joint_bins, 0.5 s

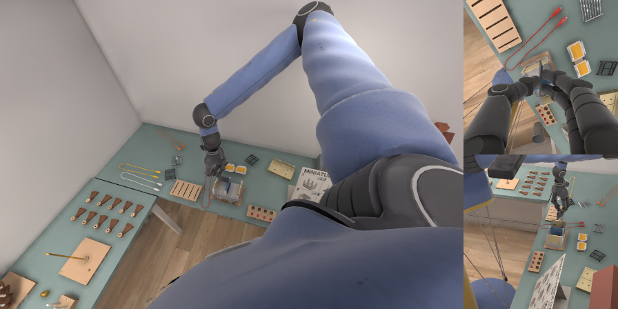R joints 98 37 -126 126 -62 -15 -112, 556 -194 201, 3 -3 -100, 28 -96 4, 0, tips 0 -11 176, 15 10 178, -15 11 178. Torso joints 928. Base. Camera 123 -43 936, 53 -30 -79, -49 -87 0

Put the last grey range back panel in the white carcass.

117 158 132 138 120 112 46 0 128 128 128 128 128 128 128 128 128 134 128 128 128
